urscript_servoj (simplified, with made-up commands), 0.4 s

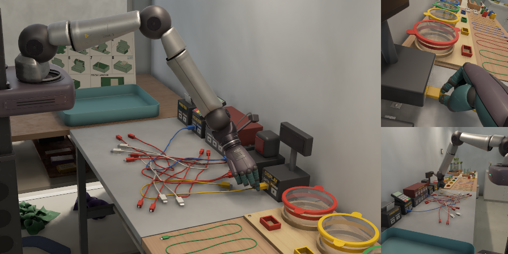R joints 22 78 -6 67 100 -26 -22, 622 -372 30, 39 -8 -92, -18 -98 1, 0, tips 11 41 124, 16 55 126, 7 45 63, -10 42 56, -22 42 51. Torso joints 810. Base. Camera -226 -1654 799, 41 84 -36, 91 -42 4
servoj([0.3918, 1.3627, -0.1123, 1.1689, 1.7421, -0.4587, -0.3790])
rq_move(255)
set_thumb([0.011, 0.041, 0.124])
set_index([0.016, 0.055, 0.126])
set_middle([0.007, 0.045, 0.063])
set_ring([-0.010, 0.042, 0.056])
set_little([-0.022, 0.042, 0.051])
set_torso([0.810])
set_base([0.000, 0.000, 0.0000])

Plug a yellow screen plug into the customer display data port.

servoj([0.4165, 1.3591, -0.0715, 1.1348, 1.7964, -0.4659, -0.5334])
rq_move(254)
set_thumb([0.019, 0.069, 0.111])
set_index([0.023, 0.021, 0.109])
set_middle([0.007, 0.044, 0.063])
set_ring([-0.011, 0.043, 0.056])
set_little([-0.021, 0.041, 0.051])
set_base([0.000, 0.000, -0.0005])
